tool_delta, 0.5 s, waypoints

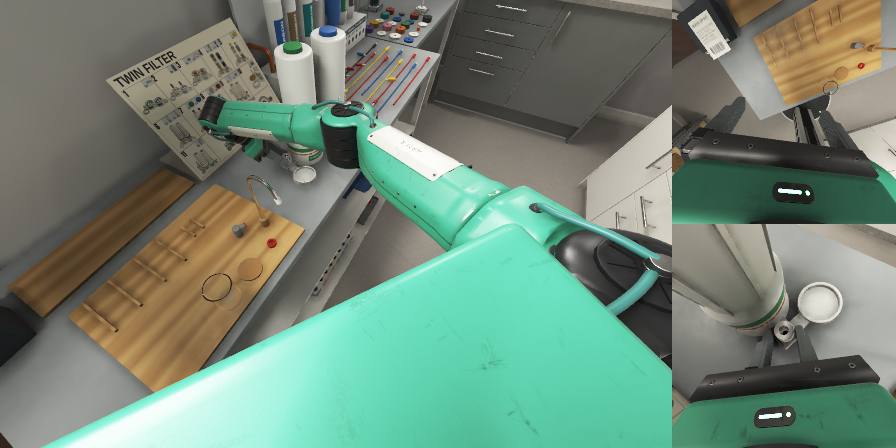R -159 542 598, 63 76 14, 23 -1 -97, 33. L -418 195 116, 0 100 0, 90 0 43, 110. Base. Head -25 57. Camera 578, 0 84 55, 100 0 0

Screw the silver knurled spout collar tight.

R503508502564501426499 L499501500 B500500500 E501500
